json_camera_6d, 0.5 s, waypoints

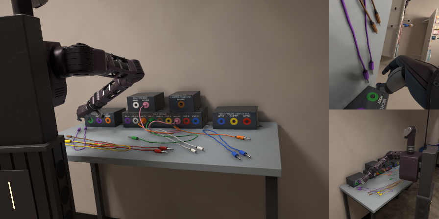R -434 55 1487, -14 48 86, -97 12 -23, 15, tips 12 20 105, 13 59 106, 5 37 62, -8 34 55, -18 32 50. Base. Camera 363, -8 -98 -19
{"arm": {"position": [-0.434, 0.055, 1.487], "rotation": [0.218, 0.866, -0.451, -0.966, 0.125, -0.227], "gripper": 0.015, "thumb": [0.012, 0.020, 0.105], "index": [0.013, 0.059, 0.106], "middle": [0.005, 0.037, 0.062], "ring": [-0.008, 0.034, 0.055], "little": [-0.018, 0.032, 0.050]}, "base": [0.000, 0.000, 0.000]}

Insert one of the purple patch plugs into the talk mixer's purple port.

{"arm": {"position": [-0.433, 0.101, 1.506], "rotation": [0.221, 0.866, -0.449, -0.964, 0.126, -0.233], "gripper": 0.015, "thumb": [0.012, 0.020, 0.105], "index": [0.012, 0.059, 0.106], "middle": [0.005, 0.037, 0.062], "ring": [-0.008, 0.034, 0.055], "little": [-0.018, 0.033, 0.049]}, "base": [0.000, 0.000, 0.000]}
